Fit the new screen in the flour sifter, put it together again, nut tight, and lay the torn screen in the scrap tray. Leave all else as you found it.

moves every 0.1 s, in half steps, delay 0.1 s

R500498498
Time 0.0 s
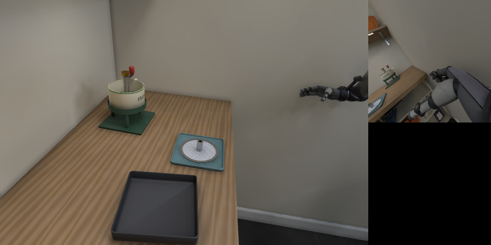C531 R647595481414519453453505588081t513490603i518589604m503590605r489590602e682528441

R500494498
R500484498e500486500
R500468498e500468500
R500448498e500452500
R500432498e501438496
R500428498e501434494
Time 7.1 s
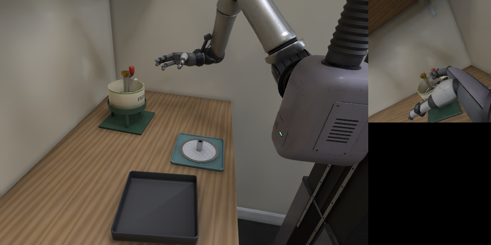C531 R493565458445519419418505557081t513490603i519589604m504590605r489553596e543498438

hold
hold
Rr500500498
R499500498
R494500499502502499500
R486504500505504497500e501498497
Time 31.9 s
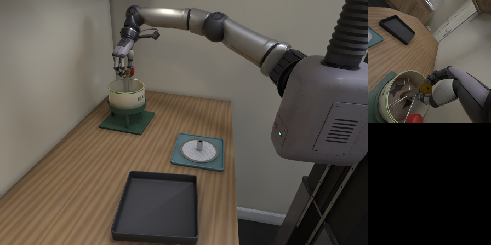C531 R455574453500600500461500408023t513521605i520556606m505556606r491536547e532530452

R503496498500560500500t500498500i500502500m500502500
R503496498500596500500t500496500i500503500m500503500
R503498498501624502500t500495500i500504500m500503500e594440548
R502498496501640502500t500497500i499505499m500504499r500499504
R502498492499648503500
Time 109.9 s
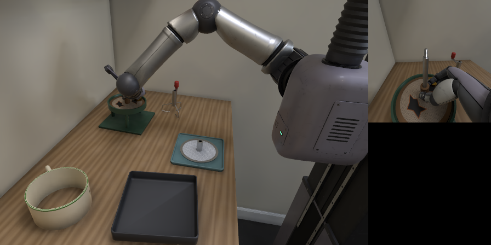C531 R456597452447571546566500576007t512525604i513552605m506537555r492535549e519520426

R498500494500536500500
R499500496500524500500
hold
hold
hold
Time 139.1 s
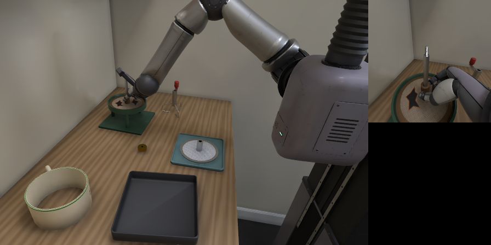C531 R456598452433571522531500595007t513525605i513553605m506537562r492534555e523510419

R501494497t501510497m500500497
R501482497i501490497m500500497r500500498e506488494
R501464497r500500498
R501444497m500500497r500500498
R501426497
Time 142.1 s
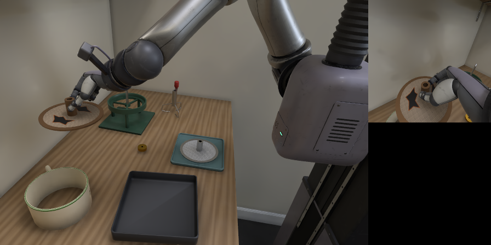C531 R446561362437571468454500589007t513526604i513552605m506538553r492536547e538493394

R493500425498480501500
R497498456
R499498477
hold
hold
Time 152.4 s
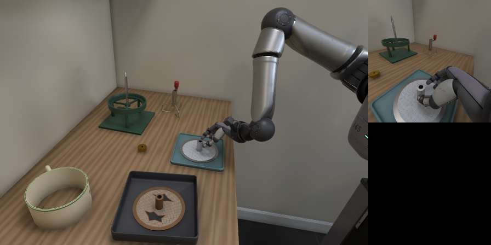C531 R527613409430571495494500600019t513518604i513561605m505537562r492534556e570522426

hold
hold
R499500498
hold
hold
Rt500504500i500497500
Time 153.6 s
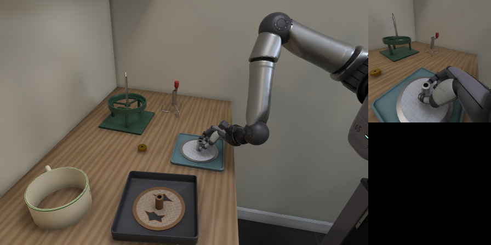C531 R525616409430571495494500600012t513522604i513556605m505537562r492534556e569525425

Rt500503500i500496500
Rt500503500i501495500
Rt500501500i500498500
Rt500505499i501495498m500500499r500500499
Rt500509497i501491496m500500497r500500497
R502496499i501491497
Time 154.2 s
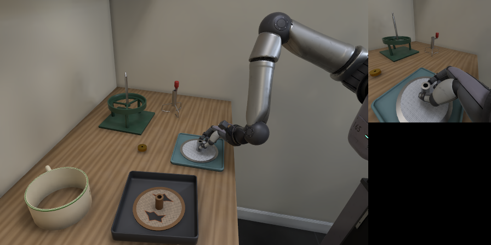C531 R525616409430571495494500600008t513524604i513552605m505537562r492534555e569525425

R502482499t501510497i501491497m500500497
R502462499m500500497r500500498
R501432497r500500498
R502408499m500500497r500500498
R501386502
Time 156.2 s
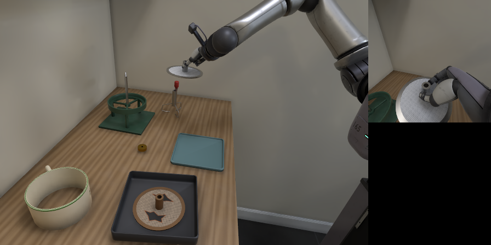C531 R508562453432571521530500595007t513525604i513552605m505538552r492536547e594502446

hold
hold
hold
hold
B504500500
B513502500
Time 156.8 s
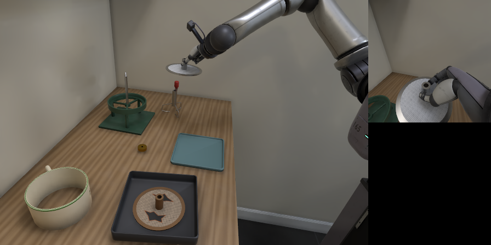C531 R508561455433570522531500595007t513525604i513552605m505538552r492536547e594503446

B528504501
B542505501
B553506501
B560508501
R499500498 B564508502
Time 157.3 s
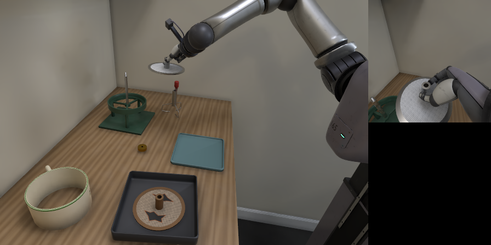C531 R489561454432570522531500595007t513525604i513552605m505538552r492536547e578503445

B563508502
B557507501
B548506501
B536504501
B522503501
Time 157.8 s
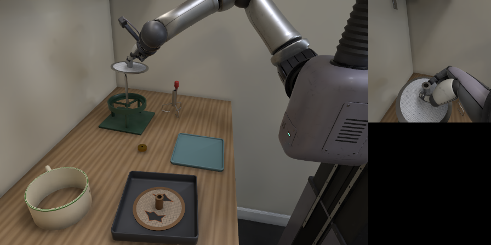C531 R458562452433571521531500595007t513525604i513552605m505538552r492536547e548502444

hold
hold
hold
hold
hold
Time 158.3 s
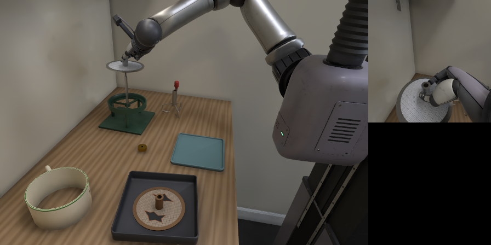C531 R456561452432570521530500595007t513525604i513552605m505538552r492536547e543502444

hold
Rt502509498r500501500
hold
hold
hold
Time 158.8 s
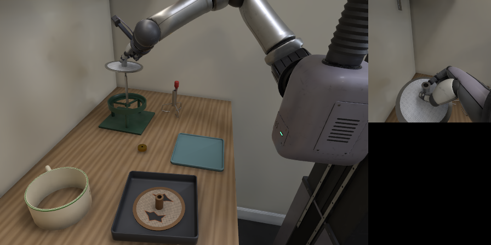C531 R456561451432570521530500595007t514525604i513552605m505538552r492536547e542503443

hold
R502502499
R502506499502500499500
R503510501
R501512502502500496500
R501514502
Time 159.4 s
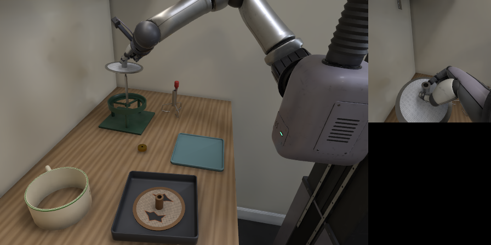C531 R456562452433571522530500595007t514525604i513552605m505538552r492536547e542503443

R501514502502500496500
R503514501
R503512501
R503512501501500497500
R503514501
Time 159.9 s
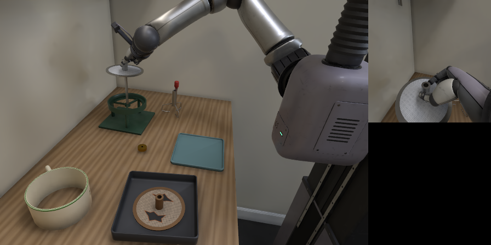C531 R456565452434572522530498595007t514525604i513552605m505538552r492536547e541504443

R502514499
R502514499
R501514497
R501514497
R501514497
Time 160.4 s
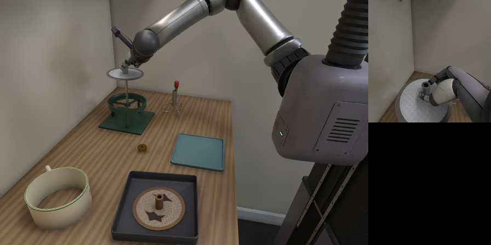C531 R456568453435573522530498595007t514525604i513552605m505538552r492536547e540505443

R502514499
R502514499
R502514499
hold
Rt500509498i502490497
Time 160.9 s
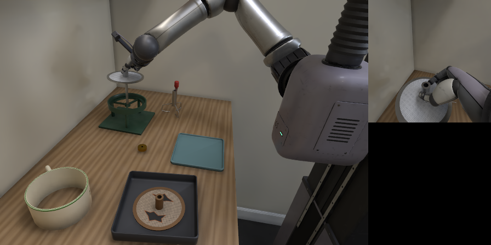C531 R456572453435573522530498595007t514525604i513552605m505538552r492536547e538506443

R502500496
hold
hold
hold
R502512499
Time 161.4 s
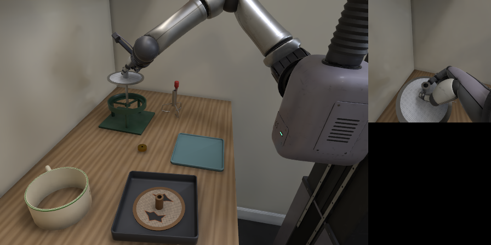C531 R456572453435573522530498595007t513525604i513552605m505538552r492536547e538506443

R502530499
R502552499
R501570497
R501580497
R501582497
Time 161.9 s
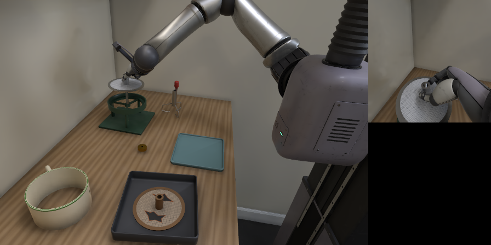C531 R456580453435573523530498595007t513525604i513552605m505538552r492536547e536509443

R502576499
R503564498
R503552498
R503540498
R502534499
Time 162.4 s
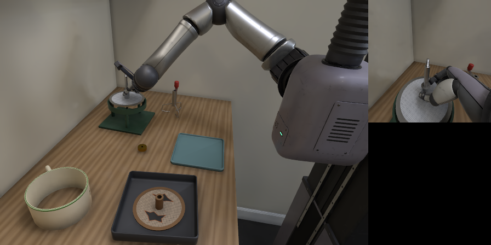C531 R456593453435572523530498595007t513525604i513552605m505538552r492536547e530515442

R502528499
R501520497
hold
hold
hold
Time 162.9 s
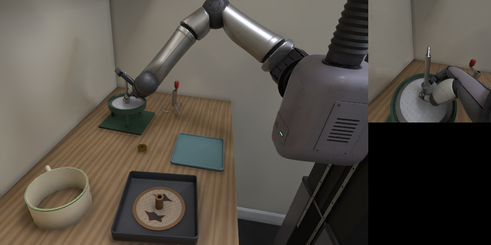C531 R456598453435572523530498595007t513525604i514552605m505538552r492536547e528518441

hold
Rt500505499i500495499
Rt499500500i500499500
Rt500498500i500501500
Rt500497500i500502500
Rt500496500i500504500
Rt500493500i500509500m500499502r500499502
Rm500499505r500499504
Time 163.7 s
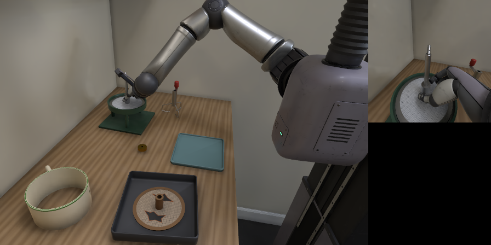C531 R456598453435573522530498595013t513521605i513556606m505538552r492536547e528519441

Rt499496500r500499504
Rm500500505r500499505
Ri499500500m500500505r500499504
Rm500500505r500499504
hold
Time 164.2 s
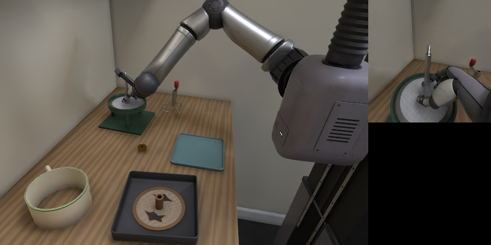C531 R456598453435573522530498595021t513516605i513563606m505537560r492534553e528519441

R509490496
R519476492
R536458486
R553436479
R559428470500498500500
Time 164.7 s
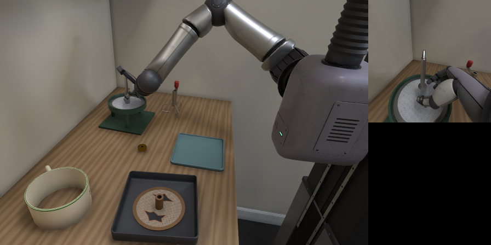C531 R458595452435572522530498595021t513516605i512563606m505537562r492534555e529516442

R556428458500496500500
R537442440497492499500
R513462422494488499500
R488478398493482500500
R468488375490478499500
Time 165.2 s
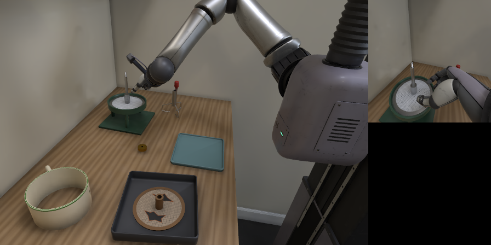C531 R466584444434573519527499596021t513516605i512563606m505537562r492534555e537507443

R456494354487474499500
R451494338487470499500
R449496332484468498500
R447496329486466500500
R448496328484468498500
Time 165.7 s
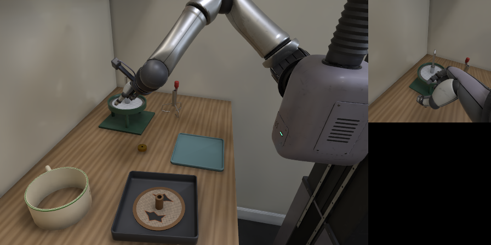C531 R458583414433574501509507599021t513516605i512563606m505537562r492534555e530507432

R448496328484468498500
R449498332484468498500
R451498343486468500500
R451512360486468500500
R449534380486470500500
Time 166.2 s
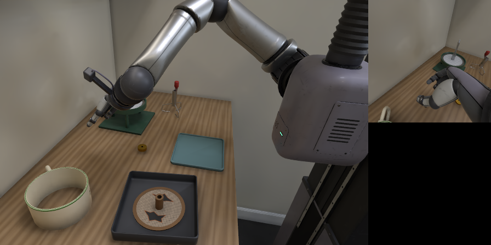C531 R448582384435574482490516598021t513516605i512563606m505537562r492534555e522511417

R448560410486470500500
R447584439487472502500
R453590469488476501500
R464580485491482501500
R476558497494488502500
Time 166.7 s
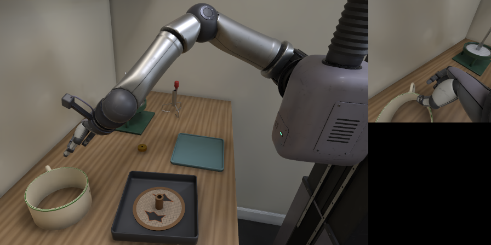C531 R438593366441572464472524593021t513516605i512563606m505537562r492534555e516522409

hold
hold
R500504500
hold
hold
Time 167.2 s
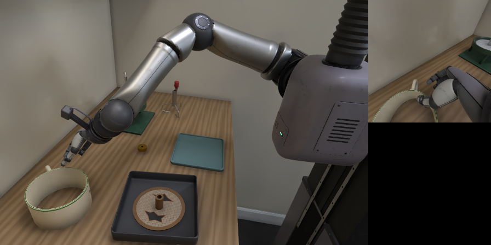C531 R435601366442570458467527591021t513516605i512563606m505537562r492534555e514527408

hold
Rt500499500i500501500m500500501
Rt500494501i501508501m499500510
Rt500484501i502515501m498510528
Rt500478499i504520499m498533539
Rt500479498i504517498m500550531
Ri506512498m501539515
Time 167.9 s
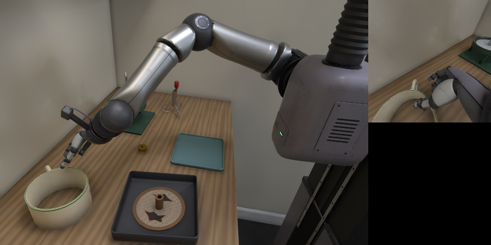C531 R435601366442570459467527591047t512502606i514577607m504546591r492534555e514527408

Rm502524502
Rm501510499
hold
hold
hold
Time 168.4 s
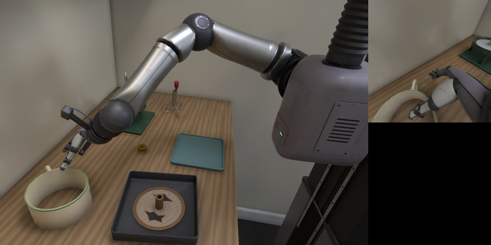C531 R435601366442570459467527591081t512490603i520587605m505589605r492534555e514527408

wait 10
R498510494500506500500t500505501i500498500m500496500
R495522489500510500500t500516501i500489500m500488500
R490538485500514500500t500516501i500489500m500487500
R486544483500514500500t500513500i500492499m500487500
R485544484t500512500i500491499m500488500
R487538487t500514500i500488500m500488500
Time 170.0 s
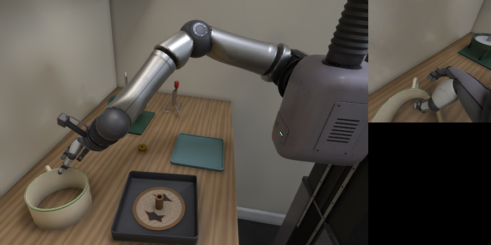C531 R434605364440570462473527592058t513505604i520575605m505576605r492534555e512532404

R492526491t500514500i500488500m500488500
Rt500506500i500488500m500488500
Rt500503500i500495500m500496500
Rt500502500i500495500m500496500
Rt500503500i500499500m500499500
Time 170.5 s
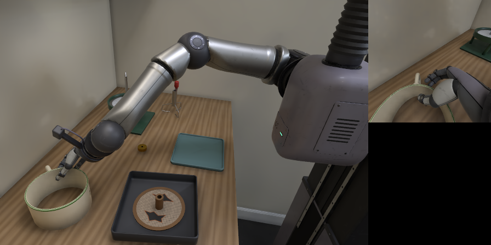C531 R432611363439570463475527593028t512520604i520560605m505560605r492534555e512537401

Rt500502500i500498500m500497500
Rt500504499i500497499
Rt500503500i500497500m500498500
Rt500504500i500496500m500496500
Ri500497500m500496500
Rt500504500i500495500m500496500
Rt500504500i500496500m500496500
